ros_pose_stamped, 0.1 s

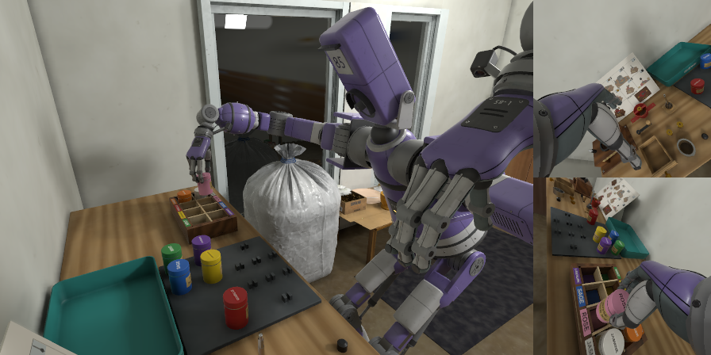R 545 -392 154, 0 -1 -100, 63 78 -1, 43, tips 15 15 125, 24 73 125, 6 73 125, -10 43 56. L 436 442 359, 0 0 -100, -100 0 0, 96, tips 15 12 123, 21 -106 124, 4 -106 125, -13 -107 122. Base. Camera 700 628 528, -34 -87 -36, -93 37 -3
right_pose: {position: {x: 0.5446, y: -0.3924, z: 0.1542}, orientation: {x: 0.333, y: 0.943, z: -0.003, w: 0.000}}
right_gripper: {position: 0.0427}
right_thumb: {thumb_x: 0.0152, thumb_y: 0.0153, thumb_z: 0.1246}
right_index: {index_x: 0.0239, index_y: 0.0731, index_z: 0.1253}
right_middle: {middle_x: 0.0062, middle_y: 0.0730, middle_z: 0.1253}
right_ring: {ring_x: -0.0099, ring_y: 0.0428, ring_z: 0.0556}
left_pose: {position: {x: 0.4360, y: 0.4416, z: 0.3592}, orientation: {x: 0.707, y: -0.707, z: 0.000, w: 0.000}}
left_gripper: {position: 0.0960}
left_thumb: {thumb_x: 0.0150, thumb_y: 0.0120, thumb_z: 0.1231}
left_index: {index_x: 0.0211, index_y: -0.1057, index_z: 0.1242}
left_middle: {middle_x: 0.0040, middle_y: -0.1062, middle_z: 0.1253}
left_ring: {ring_x: -0.0125, ring_y: -0.1069, ring_z: 0.1215}
base: {forward: 0.0000, left: 0.0000, turn_left: 0.000}

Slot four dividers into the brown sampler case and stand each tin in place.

right_pose: {position: {x: 0.5447, y: -0.3917, z: 0.1538}, orientation: {x: 0.331, y: 0.944, z: -0.006, w: 0.004}}
right_gripper: {position: 0.0282}
right_thumb: {thumb_x: 0.0162, thumb_y: 0.0343, thumb_z: 0.1214}
right_index: {index_x: 0.0226, index_y: 0.0636, index_z: 0.1236}
right_middle: {middle_x: 0.0060, middle_y: 0.0634, middle_z: 0.1225}
right_ring: {ring_x: -0.0099, ring_y: 0.0420, ring_z: 0.0561}
left_pose: {position: {x: 0.4360, y: 0.4416, z: 0.3593}, orientation: {x: 0.707, y: -0.707, z: 0.000, w: 0.000}}
base: {forward: -0.0001, left: -0.0001, turn_left: 0.000}
